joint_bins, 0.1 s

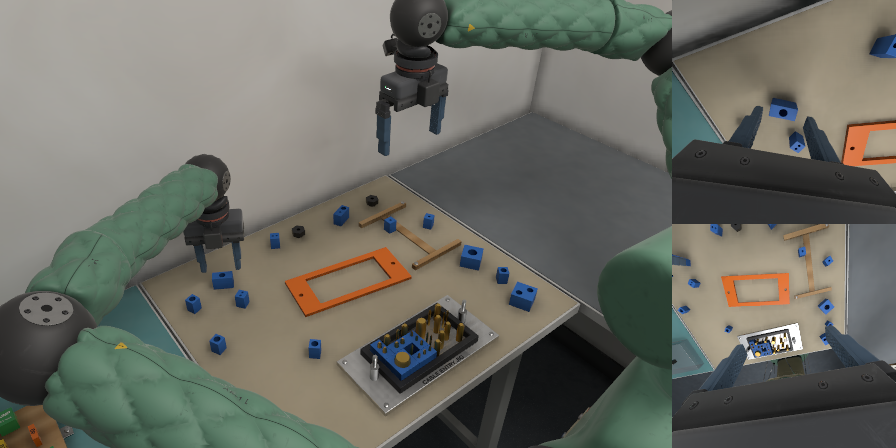R joints 126 40 -94 109 -58 99 -109, 632 -107 1143, 0 0 -100, 0 -100 0, 110. L joints 115 37 -118 94 108 -76 20, 843 195 861, 1 0 -100, -50 -87 0, 58. Torso joints 458. Camera -22 534 1653, 64 -47 -61, -60 -80 -1

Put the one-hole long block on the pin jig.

128 128 128 128 128 128 128 255 126 128 128 128 127 129 128 134 128
